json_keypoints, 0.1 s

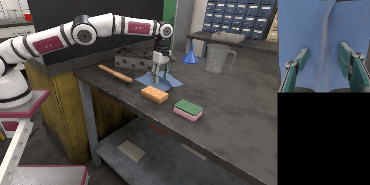R 435 -718 878, 0 0 -100, -59 81 0, 61. Camera -402 -585 1281, 86 -2 -50, -2 -100 1
{"arm": {"points": [435.7, -717.2, 998.3, 459.1, -750.2, 878.3, 411.5, -685.3, 878.2]}}

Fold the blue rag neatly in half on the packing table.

{"arm": {"points": [435.1, -717.5, 993.3, 458.5, -749.7, 873.2, 411.4, -685.4, 873.3]}}
